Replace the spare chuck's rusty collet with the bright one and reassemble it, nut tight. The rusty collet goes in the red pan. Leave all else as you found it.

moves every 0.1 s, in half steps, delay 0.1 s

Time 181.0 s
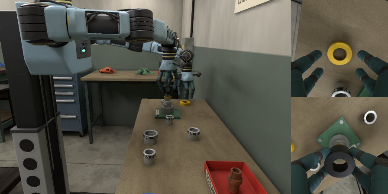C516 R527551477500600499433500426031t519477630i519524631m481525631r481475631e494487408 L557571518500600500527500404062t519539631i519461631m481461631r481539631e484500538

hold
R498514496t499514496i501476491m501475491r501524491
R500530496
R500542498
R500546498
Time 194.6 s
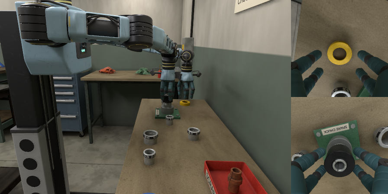C516 R527562477499600500517500598047t518469630i519532631m481532631r481468631e493492409 L557571518500600500527500404062t519539631i519461631m481461631r481539631e484500538

R498498496500348500500
R498498498500348500500e497504508
R498500498500350498500
R498500498500348498500
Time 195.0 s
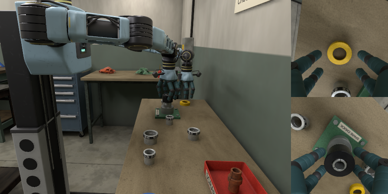C516 R527562477499600500436499577047t518469630i519532631m481532631r481468631e493492410 L557571518500600500527500404062t519539631i519461631m481461631r481539631e484499538

R496498496500348498500
R496498496498348500500e496502502
R496498496498348500500
R498500498500352500500
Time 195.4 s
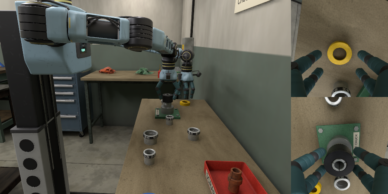C516 R527562477500600500400500500047t518469630i519532631m481532631r481468631e493493409 L557571518500600500527500404062t519539631i519461631m481461631r481539631e484499538

R498500498500370500500
R498498498500394500500e498498500
R498498496500432500500
hold
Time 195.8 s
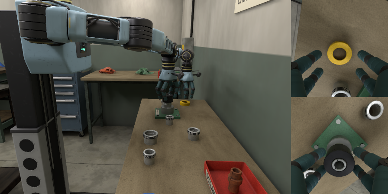C516 R527563477500600499428499430047t518469630i519532631m481532631r481468631e493493410 L557571518500600500527500404062t519539631i519461631m481461631r481539631e484499538

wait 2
R498498498
hold
Rt500504500i500495500m500495500r500505500
hold
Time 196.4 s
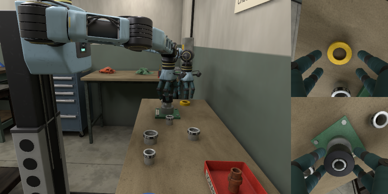C516 R527562477500600499439499420047t518469630i519532631m481532631r481468631e493492410 L557571518500600500527500404062t519539631i519461631m481461631r481539631e484499538

R498498496500504498500t500504500m500495500
R498498496500510498500t500504500i500496500m500495500r500505500
R498498496500526500500t500499500i500495500m500495500r500505500
R498500496502550500500m500501500r500499500
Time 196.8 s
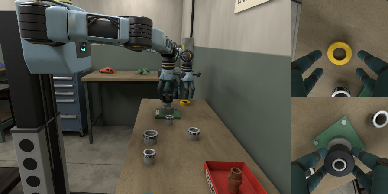C516 R527562477500600499438500422038t518473631i519527631m481527631r481473631e493492410 L557571518500600500527500404062t519539631i519461631m481461631r481539631e484499538

R498500498502580500500t500504500i500495499m500494499r500505499
R498500498500612500500t500511498i500486496m500485496r500515496e497502506
R498498498500634500500t500516496i500478492m500476492r500525492
R498498498500644500500t500515495i500476491m500475490r500525491e499498508
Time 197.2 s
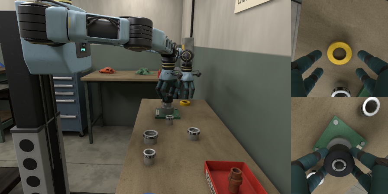C516 R527563477500600499413500451035t518474631i519525631m481525631r481474631e493493410 L557571518500600500527500404062t519539631i519461631m481461631r481539631e484499538

R498498498500648500500
R498498496500648500500
R498498496500650500500m500476491e499498506
R498498496500650498500
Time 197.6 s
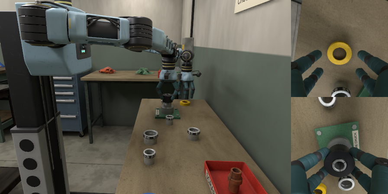C516 R527563477499600499405499532032t519475630i519524631m481525631r481475631e493493410 L557571518500600500527500404062t519539631i519461631m481461631r481539631e484500539

R498498496500650498500
R498498496500648500500e498498502
R498498496502648500500
R498498496502648500500
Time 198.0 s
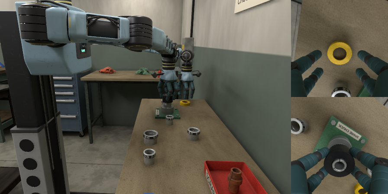C516 R527563477499600500462500593032t519475630i519524630m481525631r481475631e493492410 L557571518500600500527500404062t519539631i519461631m481461631r481539631e484500538

R498498496500650500500e498494502
R498498496500650500500
R498498496500650500500
R496498496500650498500
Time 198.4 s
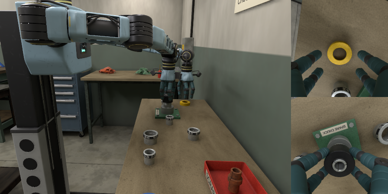C516 R527563477499600500545500589032t519475630i519524630m481524631r481475631e493491410 L557571518500600500527500404062t519539631i519461631m481461631r481539631e484500538

R496498496500650500500e498494504
R496498496502650500500
R496498496502648500500
R496498496502648498500
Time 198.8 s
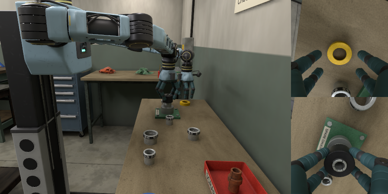C516 R527563477500600500597500524032t519475630i519524630m481525631r481475631e493490410 L557571518500600500527500404062t519539631i519461631m481461631r481539631e484499538

R496496496500648500500e496492504
R496496496500650500500
R496498496500650500500
R496498496500650498500
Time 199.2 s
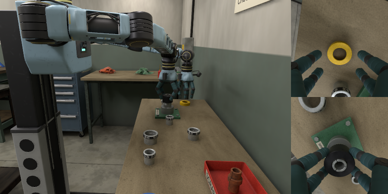C516 R527563477500600500582500443032t519475630i519524630m481524631r481475631e493489410 L557571518500600500527500404062t519539631i519461631m481461631r481539631e484499538

R496498496500638498500e497494506
R496496496500620500500
R496496496502586500500
R496496496500550500500
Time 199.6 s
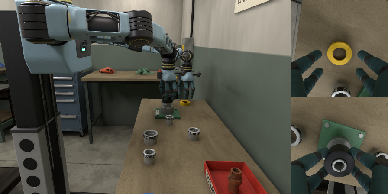C516 R527563477501600500516500401033t519475630i519524630m481524631r481475631e493488410 L557571518500600500527500404062t519539631i519461631m481461631r481539631e484499538

hold
hold
hold
hold
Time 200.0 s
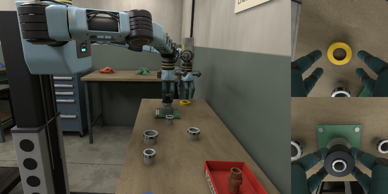C516 R527563477500600499494499400033t519475630i519524630m481524631r481475631e493488410 L557571518500600500527500404062t519539631i519461631m481461631r481539631e484499538

R496496496500496500500t500507499i500488497m500487497r500512497 L496512498
R496496496500492500500t500501500i500501500m500501500r500501500 L496526498
R496496498500474500500t500498500i500502500m500502500r500498500 L496544498
R498498498500450500500t500496500i500504500m500504500r500496500 L496552496
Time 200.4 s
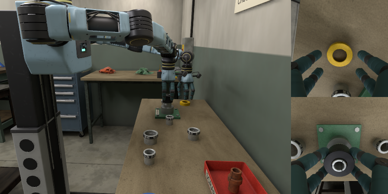C516 R527563477500600499496499400035t519474630i519526631m481526631r481474631e493488410 L557574518500600500527500404062t519539631i519461631m481461631r481539631e484500538

R498498498500414500500t500496500i500504500m500504500r500496500 L498548496
R498500496500384500500e500506502 L498536498
R498500496500366500500i500503500m500503500 L498520498
R498498498500358500500t500499500m500503500r500498500
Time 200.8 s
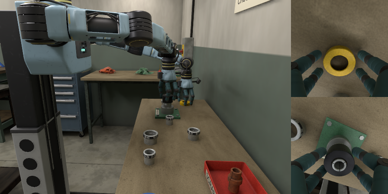C516 R527563477500600500544500410043t519470630i519529631m481529631r481470631e493489410 L557582518500600500527500404062t519539631i519461631m481461631r481539631e485504535

R498496498500356500500t500499500i500502500e500508502
R496498498500356500500t500498501
R496500496500356500500
R498500496500356500500e500506504
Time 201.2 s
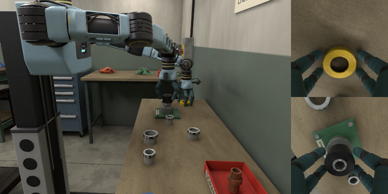C516 R527563477500600500596500471047t519468631i519531631m481532631r481469631e493490410 L557582518500600500527500404062t519539631i519461631m481461631r481539631e485505535

R500498498500356500500
R498498498500356502500
R498498498500356502500e496506502
R498498496500356500500
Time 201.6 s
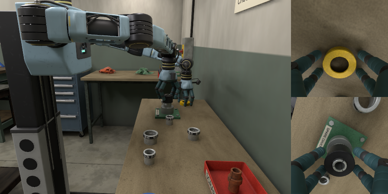C516 R527563477500600501586500551048t519468631i519531631m481532631r481469631e493491410 L557582518500600500527500404062t519539631i519461631m481461631r481539631e485505535

R498498496500356500500
R498500496500356500500
R498498498500356500500e499504510
R498500498500356500500
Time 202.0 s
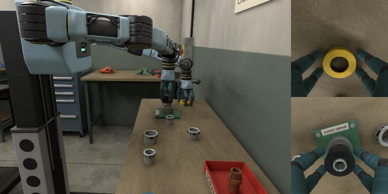C516 R527563477499600501521500598048t519468631i519531631m481532631r481469631e493492409 L557582518500600500527500404062t519539631i519461631m481461631r481539631e485504534

R498498498500356500500
R498498498500356500500
R496498496500356500500e499502508
R496500496500358498500
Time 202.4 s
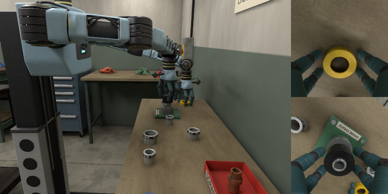C516 R527563477499600500442499582048t519468631i519531631m481532631r481469631e493492410 L557582518500600500527500404062t519539631i519461631m481461631r481539631e485505535

R498498496500374498500
R498498498500396500500
R498498498500434500500
R498498498500466500500
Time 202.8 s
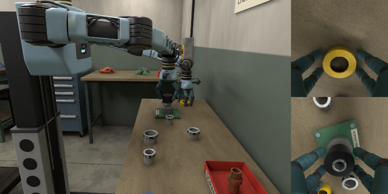C516 R527563477499600500403499525048t519468631i519531631m481532631r481469631e493493410 L557582518500600500527500404062t519539631i519461631m481461631r481539631e485505535

hold
hold
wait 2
Rt499505500i500495500m500495500r500505500 L498498498500502500500t500495500i500505500m500505500r500495500
R496500496500502500500
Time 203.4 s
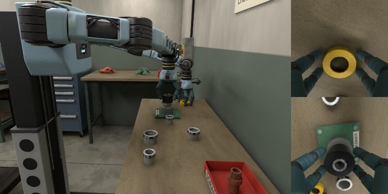C516 R527563477499600500401500516047t519468631i519531631m481532631r481469631e493493410 L557582518500600500527500404061t519539631i519461631m481461631r481539631e485505535

R496500496500508500500t500505500m500495500r500505500 Lt500495500i500505500m500505500r500495500
R498498496500516500500t500506500i500495500m500495500r500505500 Lt500495500i500505500m500505500r500495500
R498498498500538500500t500501500m500495500r500501500 Lt500495500i500505500m500505500r500495500
R498498498500562500500t500505499i500494499m500493499r500507499e496496504 Lt500495500i500505500m500505500r500495500
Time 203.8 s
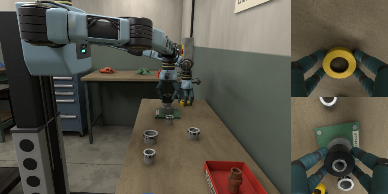C516 R527563477499600499402499522037t519474632i519527631m481527631r481473631e493493410 L557582518500600500526500403049t519532631i519467631m481467631r481533631e485505535

R496500498500592498500t500515495i500478493m500477492r500523492 Lt500499500i500505500m500501500r500495500
R498498496500612498500t500525490i500466485m500465484r500536484 Li500500499r500499500
R498498496500624500500t500526488i500463481m500462480r500539480e498498500 L498500498500498500500t500490498i500515497m500516497r500486497
R498498496502630500500t500525489m500463481 L498496498t500479494i500530490m500531490r500471490
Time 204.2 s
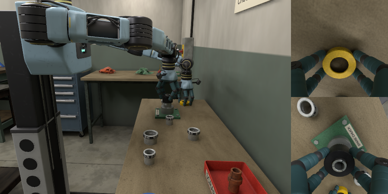C516 R527563477500600499426500567032t519476630i519524631m481524631r481476631e493492410 L557582518500600500526500403046t519531631i519469631m481468631r481530631e485505534

R498498496500632500500t499524490i500463481r500537481 L496486498t500472490i500541482m500541482r500460482
R496498498500632500500e499498506 L496470496i500539482
R496498498500632500500t499523491 L496444498t499475491r500462483
R496498498500632500500 L498418498i500539482
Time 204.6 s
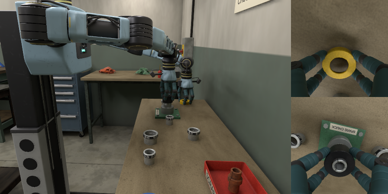C516 R527563477499600500492500600031t520477630i519524631m481524631r481476631e493492410 L557580518500600500527500404040t519527630i519471631m481471631r481528630e485504535

R498498498500632500500e498496504 L498398498
R498498496500632500500 L496388498e498448518
R496498496500630498500 L496400498
R496498498500630498500 L498420498
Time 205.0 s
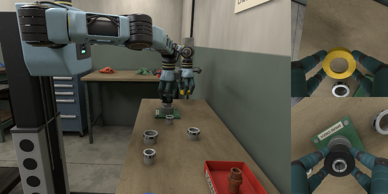C516 R527563477499600500563500578031t520477630i519524630m481524631r481476631e493491410 L557564518501600500527500404040t519527630i519471631m481471631r481528630e484498540

R496498498502632500500 L498454498
R498498498502630500500
R498498498502624500500
R498498498500614500500 L496496498
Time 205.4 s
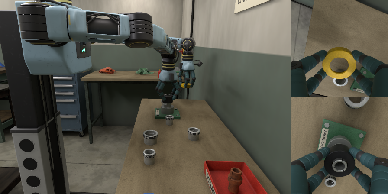C516 R527563477500600501599500515031t520477630i519524630m481524631r481476631e493490410 L557556518500600500527500404040t519527630i519471631m481471631r481528630e484493541

R498498496500602500500
R498498496500590500500e499496506
R498498496500574500500
R498498496500560500500
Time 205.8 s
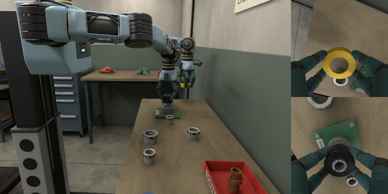C516 R527563477500600500592500460030t520477630i519524630m481524631r481476631e493490410 L557556518500600500527500404040t519527630i519471631m481471631r481528630e484493541

R496498496500540500500
hold
hold
hold
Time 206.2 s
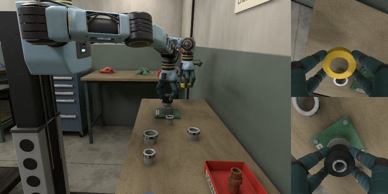C516 R527563477500600500582500442030t520477630i519524630m481524631r481476631e493490410 L557556518500600500527500404040t519527630i519471631m481471631r481528630e484493541

hold
Rt499512497i501480493m501479493r501520493
Rt500499500i500499500m500499500r500499500
Rt500498500i500502500m500502500r500498500
Rt500496500i500504500m500504500r500496500
R498498498t500490500i500510500m500510500r500490500
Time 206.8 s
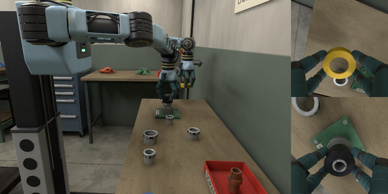C516 R527563477500600500581500441036t520474630i519527631m481527631r481474631e493490410 L557556518500600500527500404040t519527630i519471631m481471631r481528630e484493541

R498496498500500498500t499478500i500521499m500521499r500478499
R498484498t499483501i500519500m500517500r500482500
R498466496i500511500m500510500r500489500
R495438487502498500500t500498500i500503500r500497500
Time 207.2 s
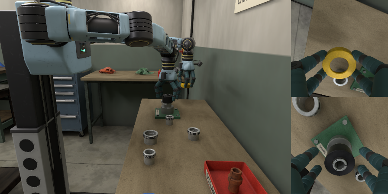C516 R527562477501600500581499441074t519455631i519545631m481544631r481456631e493489410 L557556518500600500527500404040t519527630i519471631m481471631r481528630e484493541

R493418473 L495498494
R486416441500496500500e515444430 L486494481500506500500
R480430410e516448406 L472490465500514500500
R475448384e511452382 L453484439500526500500
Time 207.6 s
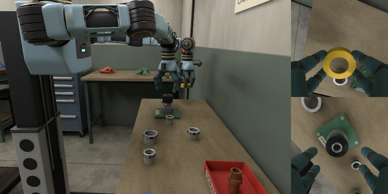C516 R526550472501600501582499442075t519454631i519546631m481545631r481455631e495483404 L556556517500600500525500403040t519527630i519471631m481471631r481528630e484493541

R472460372500496502500e504466373 L437480416500536500500
R472466368e492468370 L425476401500548500500
R470470368498496502500 L420474394500554500500
R470472368498496502500 L418474392500558500500
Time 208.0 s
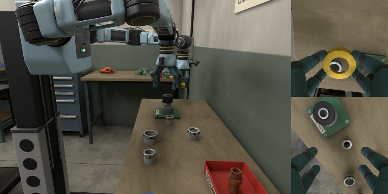C516 R522543452501600501583500444075t519454631i519546631m481545631r481455631e496475382 L546553503500600500504500400040t519527630i519471631m481471631r481528630e482491544

R470472370498496502500 L418476390500560500500
R472472370 L418484392500558502500
R473474376498498502500e450490393 L423492398498552502500
R477478398498498502500 L441510420498540502500
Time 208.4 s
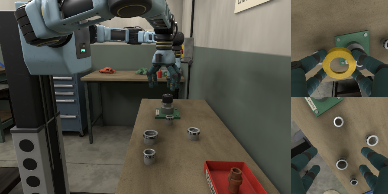C516 R517538431501600501584500446075t519454631i519546631m481545631r481455631e490472362 L533550486501600501471501404040t519527630i519471631m481471631r481528630e482490544

R482484424 L460524446498528502500
R489490455 L479524472498516500500
hold
hold
